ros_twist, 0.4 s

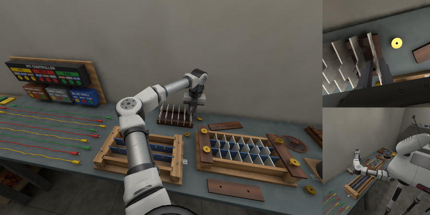R 824 -55 934, 0 0 -100, 2 -100 0, 18. Base. Camera 254 16 1409, 77 15 -63, 19 -98 0

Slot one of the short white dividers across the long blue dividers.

twist: {linear: {x: 0.000, y: 0.000, z: 0.000}, angular: {x: 0.00, y: 0.00, z: 0.00}}
gripper: {position: 0.000}
cmd_vel: {linear: {x: 0.000, y: 0.000}, angular: {z: 0.000}}
